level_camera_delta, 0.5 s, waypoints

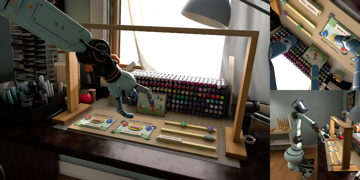R 23 260 741, 54 72 43, -82 34 45, 79, tips 0 -47 147, 41 24 147, -41 24 146. Base. Camera 408, 1 28 96, 100 -4 0

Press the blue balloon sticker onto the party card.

R497498495499500499501t500500499i500499500m500500500 B500500500
